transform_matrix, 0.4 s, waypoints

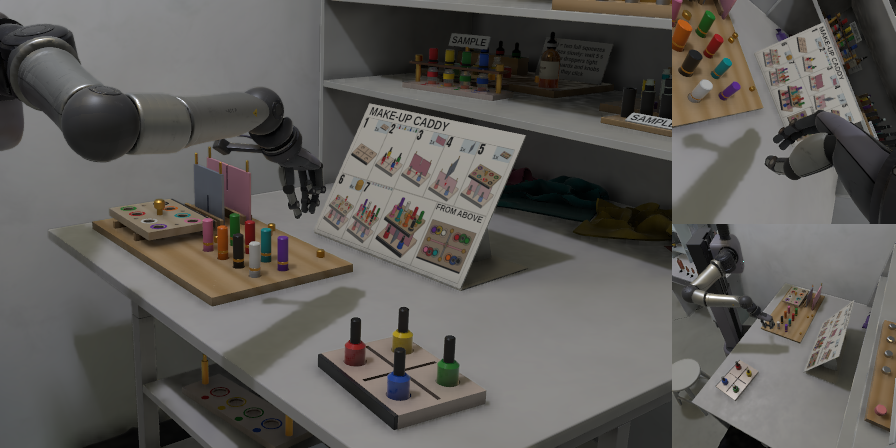R 323 -451 934, 3 -13 -99, 100 -3 3, 18, tips 12 24 104, 19 54 105, 5 55 106, -8 34 56. Base. Camera -838 -1145 1327, 84 46 -30, 48 -88 2
matrix: 0.034 0.999 0.028 0.323 0.991 -0.031 -0.132 -0.451 -0.131 0.032 -0.991 0.934; gripper: 0.018; thumb: 0.012 0.024 0.104; index: 0.019 0.054 0.105; middle: 0.005 0.055 0.106; ring: -0.008 0.034 0.056
base: 0.000 0.000 0.000

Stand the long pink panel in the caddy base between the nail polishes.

matrix: 0.160 0.987 0.027 0.433 0.983 -0.157 -0.095 -0.326 -0.090 0.042 -0.995 0.953; middle: 0.005 0.054 0.105; ring: -0.008 0.034 0.055
